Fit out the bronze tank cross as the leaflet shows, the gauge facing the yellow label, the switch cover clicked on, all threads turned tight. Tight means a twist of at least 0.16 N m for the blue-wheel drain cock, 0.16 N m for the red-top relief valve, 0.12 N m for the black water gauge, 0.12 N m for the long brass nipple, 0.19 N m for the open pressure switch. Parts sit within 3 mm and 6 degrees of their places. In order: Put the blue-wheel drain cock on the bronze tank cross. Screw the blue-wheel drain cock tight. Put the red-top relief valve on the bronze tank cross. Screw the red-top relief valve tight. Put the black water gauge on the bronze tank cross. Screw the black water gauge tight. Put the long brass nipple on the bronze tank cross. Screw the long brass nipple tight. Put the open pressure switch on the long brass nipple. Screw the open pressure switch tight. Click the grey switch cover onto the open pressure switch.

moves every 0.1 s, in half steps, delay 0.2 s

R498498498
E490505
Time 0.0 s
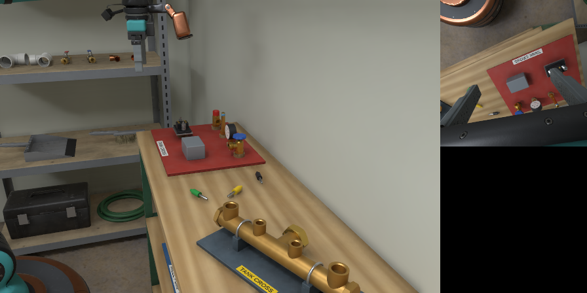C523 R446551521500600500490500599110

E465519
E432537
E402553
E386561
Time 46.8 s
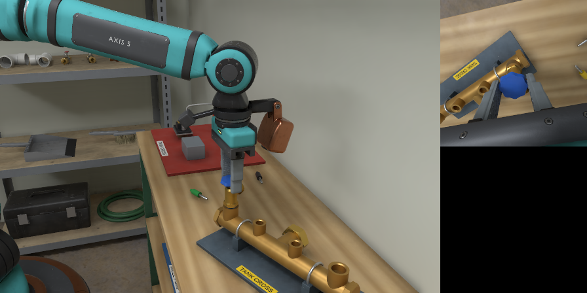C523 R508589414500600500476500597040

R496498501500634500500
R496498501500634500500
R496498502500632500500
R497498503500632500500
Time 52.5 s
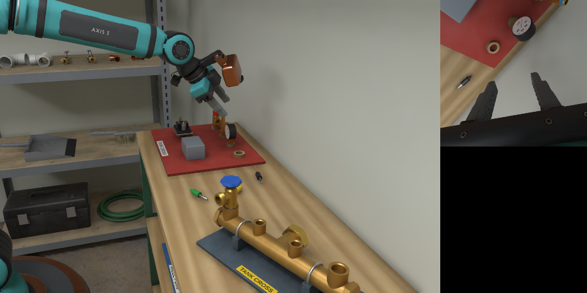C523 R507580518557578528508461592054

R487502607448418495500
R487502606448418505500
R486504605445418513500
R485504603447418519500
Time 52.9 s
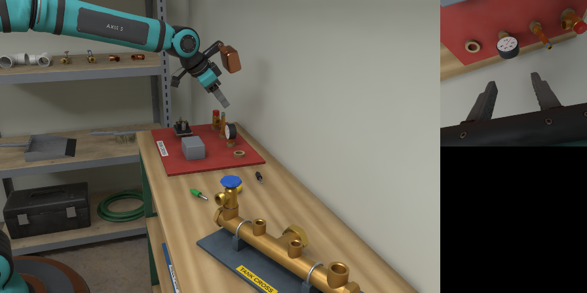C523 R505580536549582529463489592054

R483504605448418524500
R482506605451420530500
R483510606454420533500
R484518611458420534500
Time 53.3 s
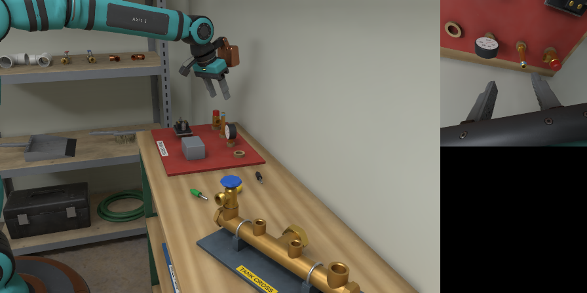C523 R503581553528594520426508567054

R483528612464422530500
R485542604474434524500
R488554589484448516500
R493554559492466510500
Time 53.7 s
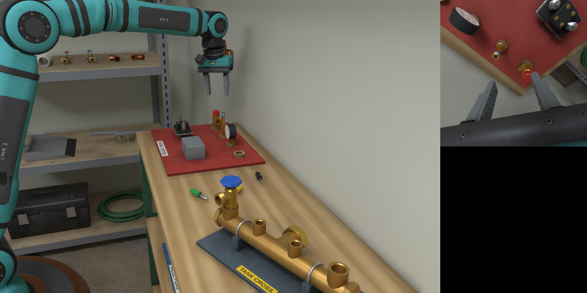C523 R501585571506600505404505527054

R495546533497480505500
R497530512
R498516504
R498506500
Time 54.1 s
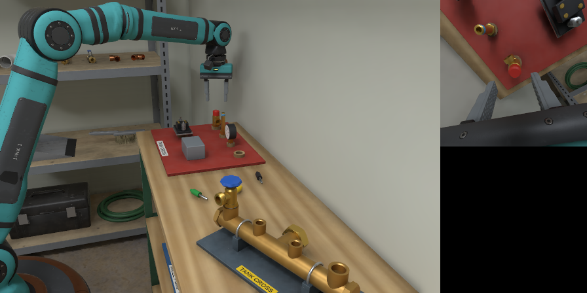C523 R500593580500600500400500508054

hold
hold
hold
hold
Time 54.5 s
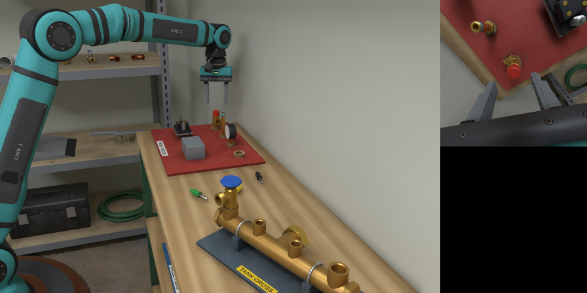C523 R500595581500600500400500507054

hold
R500496496
hold
R500496494
R498496496
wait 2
R498510498
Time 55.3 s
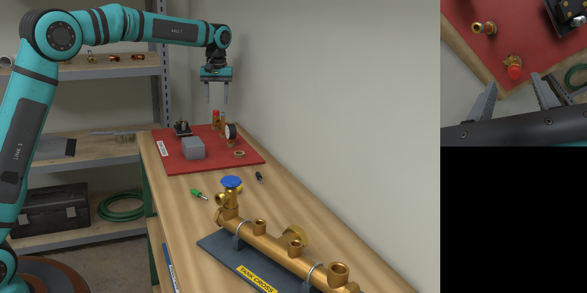C523 R500595581500600500400500507054

R496524498
R496538498
R496542498500498500500
R498540496
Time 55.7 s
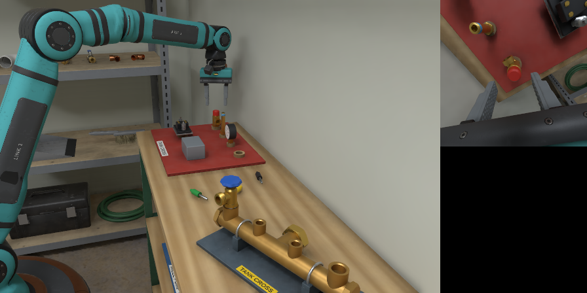C523 R500597581500600500400500507054

R498536496
R498526498
R498516498
hold
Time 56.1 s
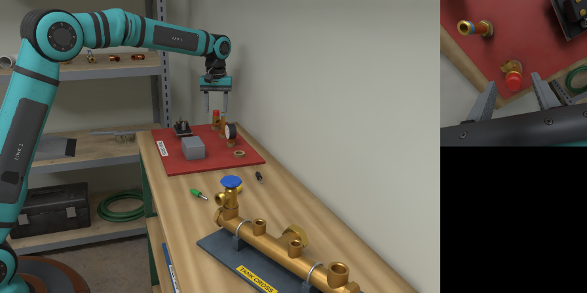C523 R499605580500600500400500506054

hold
hold
hold
R498498498500500500460
R498498498500500500460
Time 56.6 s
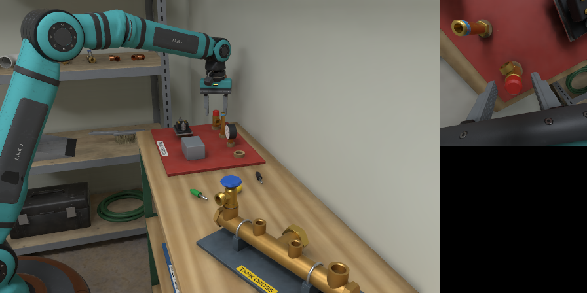C523 R499606580500600500400500506054

R498498498500500500460
hold
hold
hold
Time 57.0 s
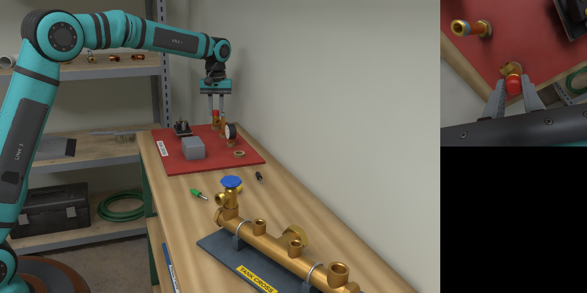C523 R499606580500600500400500506024

R500490498
R500478498
R500452496
R498422494
R501392482
R506368462
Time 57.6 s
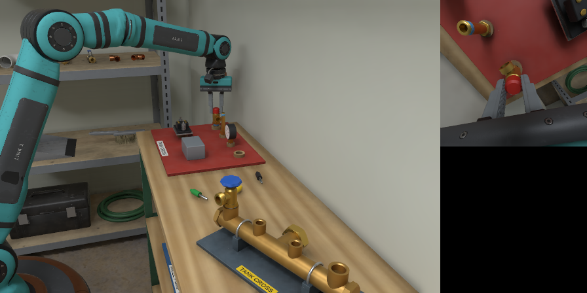C523 R499602580500600500400500506024

R514364431500498500500
R522376397500496500500
R529404370500494500500
R532434350500494500500
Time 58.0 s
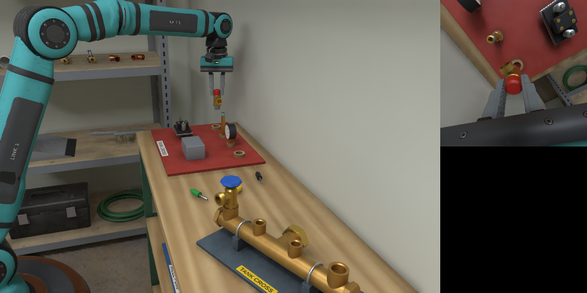C523 R501583574500600500400500506024

R535462340500492500500
R537480333500492500500
R536492331500490500500
R536494330498490500500
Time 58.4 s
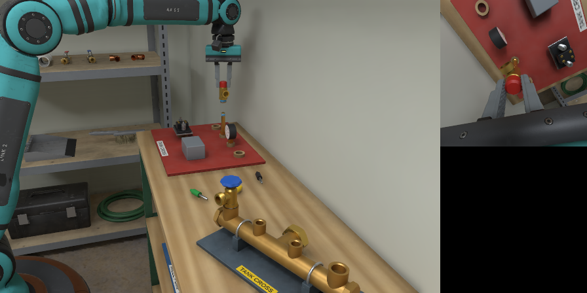C523 R506573551500600500400500502024

R537496330498490500500
R537498331498490500500
R538498331498490500500
R536498329500490498500
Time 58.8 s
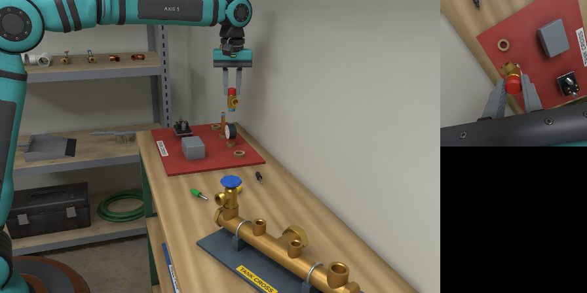C523 R512572524500600500400500496024

R536498330500490498500
R537498330498488498500
R537496331498488500500
R538498331498488500500
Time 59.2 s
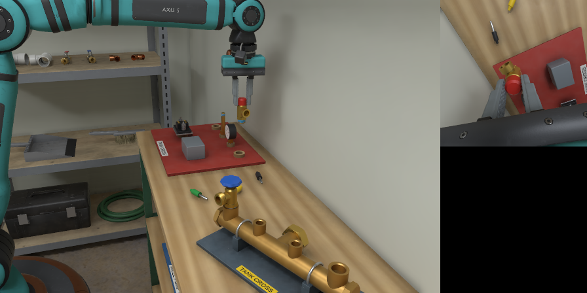C523 R519572497500600501400500490024

R537498329498490500500
R538498330498488500500
R539498330498488500500
R539498330498488500500
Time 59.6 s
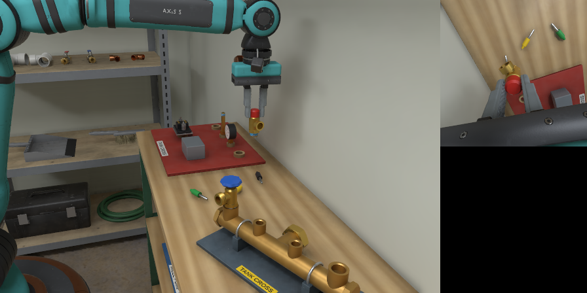C523 R525572470500600501401500484024

R539498330498490500500
R537498330498490500500
R538500332498490500500
R538500332498490500500
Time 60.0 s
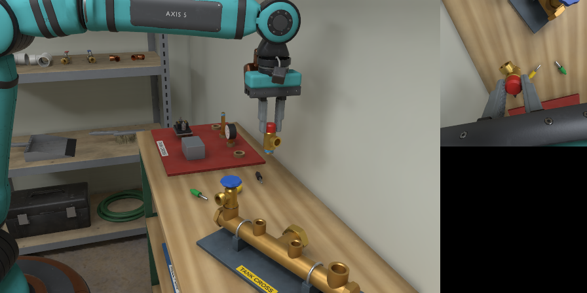C523 R531572443500600500403500478024

R536498332498490500500
R537498332498490499500
R537500332500490500500
R538500332500490500500
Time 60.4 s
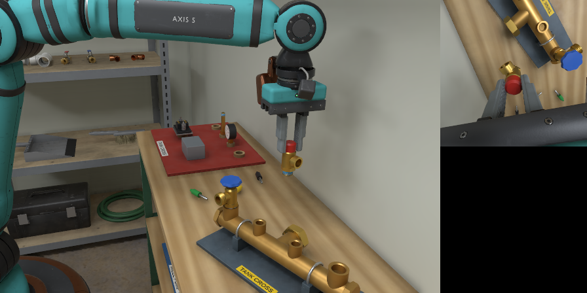C523 R537572416500600500404500472024

R538504334498492499500
R538510335498492499500
R535522349498494499500
R529534370498494499500
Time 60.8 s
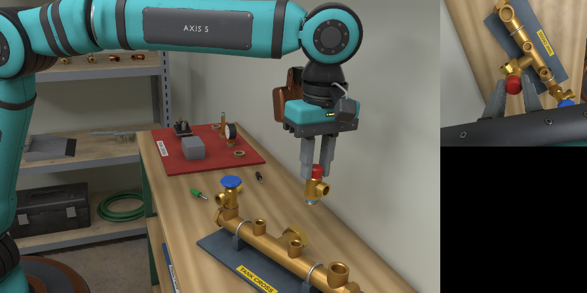C523 R543573389500600501406500467024

R522542404
R514542441
R507534471
R502522490
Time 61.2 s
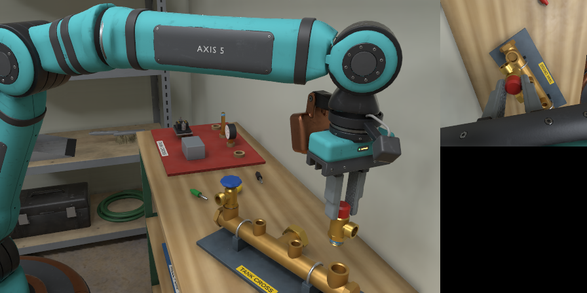C523 R548578369500600501407500464024

R499510497
hold
hold
hold
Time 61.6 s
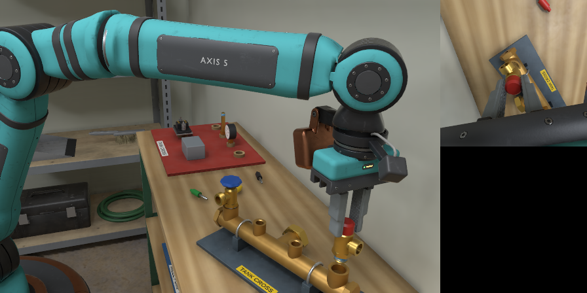C523 R549582366500600500407500464024

hold
hold
R499496504
R498496506
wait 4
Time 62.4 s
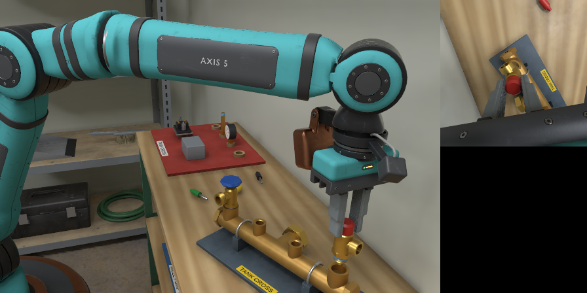C523 R549583367500600500407500464024

R497502501500502500500
R497510501500504500500
R497516501
R497518503500504500500
R497516503
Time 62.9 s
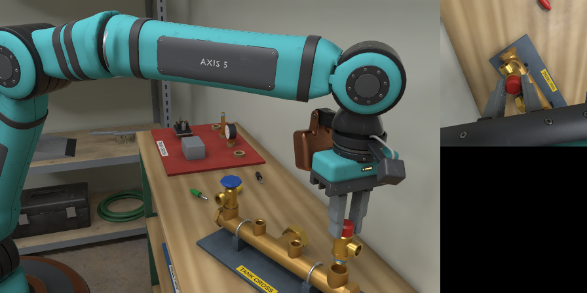C523 R549584367500600500406500465024

R497514501
R499510502
R499508502
hold
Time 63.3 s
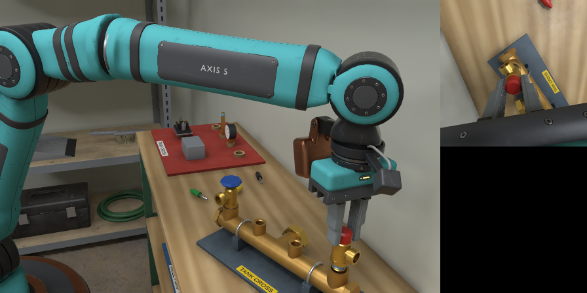C523 R549587367500600500406500466024

R497502501
hold
hold
R497498501500544500500
R497498501500588500500
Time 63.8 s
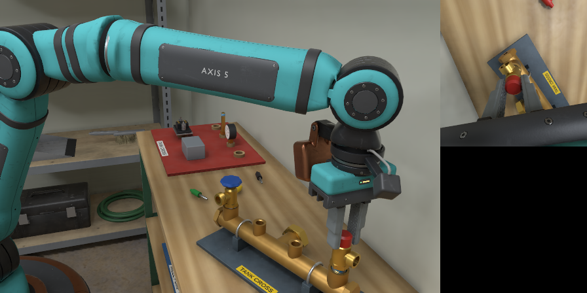C523 R549588367500600500406500467024

R497500501500626500500
R498500502500638500500
R498500502500642500500
R498500500500644500500
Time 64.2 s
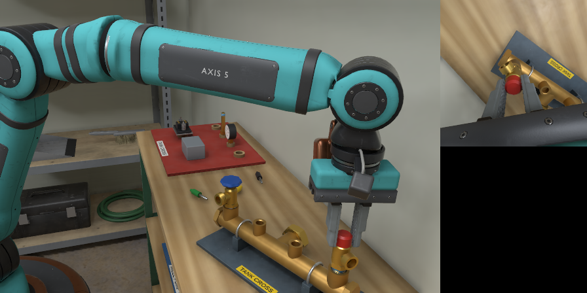C523 R549588367500600500402500522024

R498500501500644500500
R498500501500644500500
R497498500500644500500
R497498501500644500500
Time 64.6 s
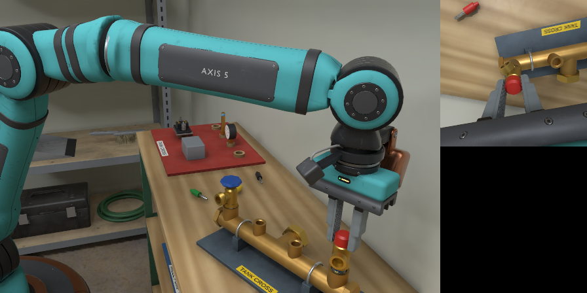C523 R549588367500600500440500580024

R497498501500644500500
R498498502500644500500
R498498502500644500500
R496498501500644500500
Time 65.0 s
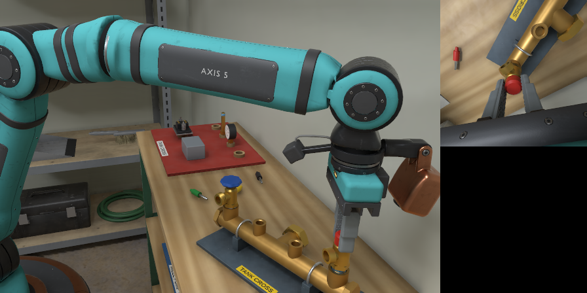C523 R549588367500600500516500599024

R496498502500642500500
R498498501500642500500
R497498500500644500500
R497498501500644500500
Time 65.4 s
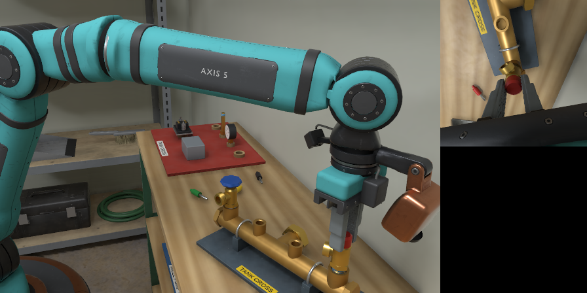C523 R549588367500600500587500549024

R497498501500644500500
R498498502500644500500
R498498502500644500500
R498498501500644500500
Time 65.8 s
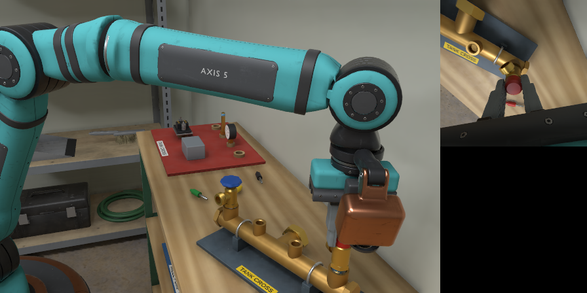C523 R549588367500600500598500481024

R498498501500644500500
R498498501500644500500
R497498500500644500500
R497498501500636500500
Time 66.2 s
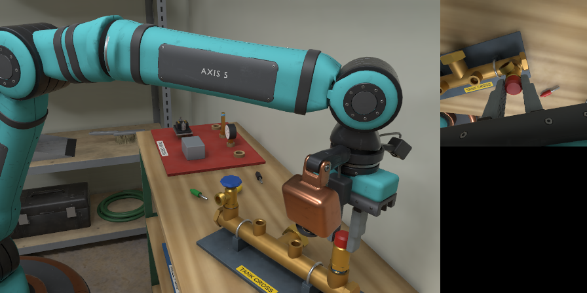C523 R549588367500600500554500416024

R498498501500598500500
R498498502500556500500
hold
hold
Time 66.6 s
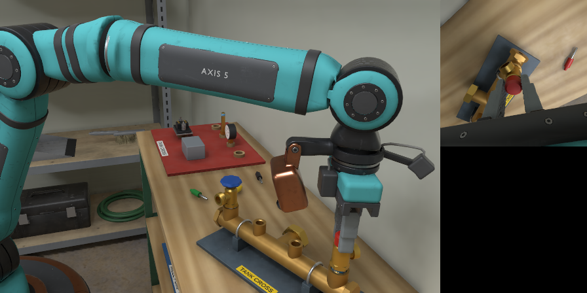C523 R549589367500600500488500401024

hold
hold
R498500500500500500513
hold
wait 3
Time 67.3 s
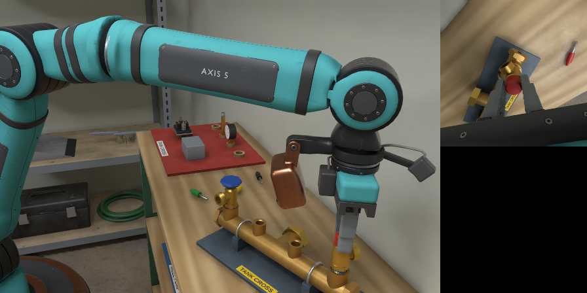C523 R549589367500600500483500401024

hold
R496494503500476500500
R496494503500436500500
R498494502500398500500
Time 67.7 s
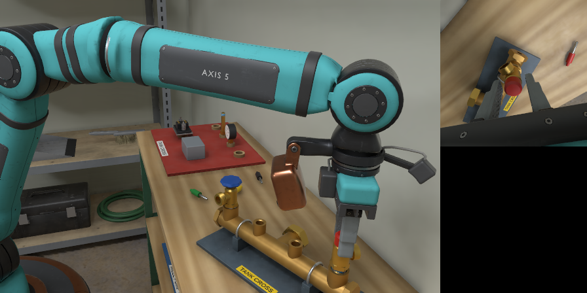C523 R549589367500600500483500401037

R498496502500374500500
R498496502500366500500
R498496501500364500500
R497496501500362500500
